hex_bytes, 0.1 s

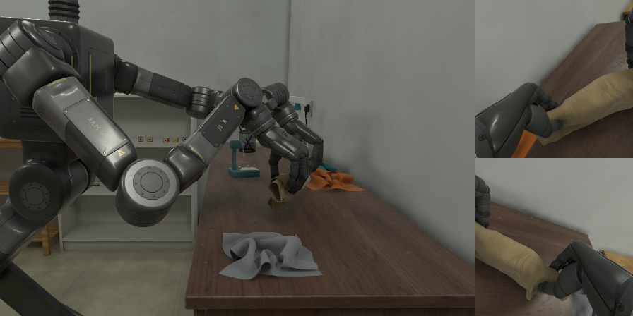R 124 215 839, 5 99 14, 94 0 -33, 29, tips 23 11 126, 18 55 127, 4 55 129, -12 52 121, -27 48 109. L 190 219 1014, -2 100 -8, -95 1 32, 12, tips 14 -26 125, 21 -55 127, 4 -52 127, -12 -46 121, -27 -49 109. Base. Camera 1108, 0 18 98, 100 -1 0

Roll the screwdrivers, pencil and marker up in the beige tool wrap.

800800800800800800DBC800800800800800800800800800800800800800800800800800800800800800FFF800800800800800800800800800800800800800800800800800800
